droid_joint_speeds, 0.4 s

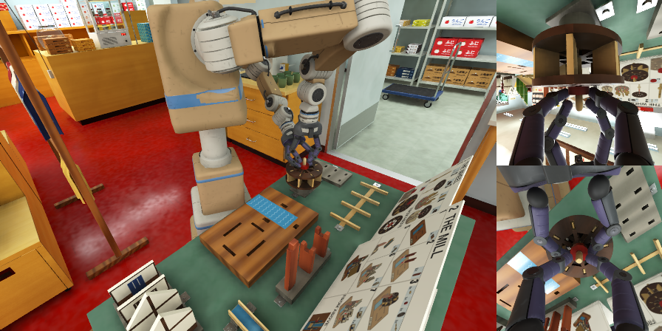R joints 100 16 -128 118 -54 -7 -162, 296 -181 138, 0 0 -100, 98 -19 0, 20, tips 0 -18 146, 0 18 147. L joints 58 1 -118 73 6 5 -28, 297 -176 116, -1 -91 -42, 100 -1 0, 27, tips 0 22 146, 0 -22 146. Torso joints 618. Base. Camera -70 -834 597, 20 81 -55, 96 -27 -4

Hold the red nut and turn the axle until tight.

[-0.12, 0.09, 0.18, -0.02, -0.18, -0.04, 1.63, 0.84, 0.000, 0.000, 0.000, 0.000, 0.000, 0.000, -0.01, 0.00, 0.00, -0.02, 0.00, 0.01, 0.00, 0.91, 0.000, -0.004, -0.002, 0.000, 0.007, -0.003, 0.000, 0.000, 0.000, 0.000]
